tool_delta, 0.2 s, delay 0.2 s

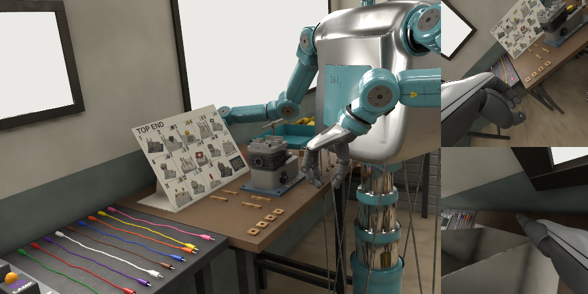R -100 417 1453, -2 26 -97, -72 66 19, 30, tips 55 104 74, 27 145 95, 5 153 103. L 198 307 764, 0 100 0, 84 0 -55, 18, tips 15 -30 124, 21 -63 126, 4 -63 126. Base. Camera 498, -3 26 96, 99 10 0

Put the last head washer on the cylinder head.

R475487473497496506501i500500501m493502496 L500500500500500500501t500500500i500500500m500499500 B500500500
